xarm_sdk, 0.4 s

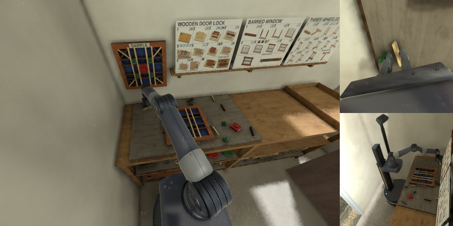R 753 221 73, 25 6 -97, -93 -26 -26, 22. Base. Head -8 48. Camera 20 143 769, 66 -10 -74, -15 -99 0
arm.set_servo_cartesian([753.1, 221.3, 72.9, -165.1, -0.6, -74.5])
arm.set_gripper_position(172)
base.move(0.0, 0.0, 0.0)
head.move(-8.5, 47.9)

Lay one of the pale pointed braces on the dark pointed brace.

arm.set_servo_cartesian([761.6, 223.8, 43.0, -164.9, -0.6, -74.8])
